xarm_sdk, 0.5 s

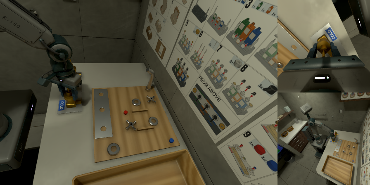R 356 76 950, 0 0 -100, -85 52 0, 44. Base. Camera 447 -379 1432, 33 63 -70, 94 -28 19
arm.set_servo_cartesian([356.4, 75.7, 949.5, 179.9, -0.3, -121.5])
arm.set_gripper_position(342)
base.move(0.0, 0.0, 0.0)

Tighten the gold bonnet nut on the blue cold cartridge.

arm.set_servo_cartesian([355.4, 75.9, 947.5, 179.9, -0.3, -147.3])
arm.set_gripper_position(296)
base.move(0.1, 0.0, 0.0)
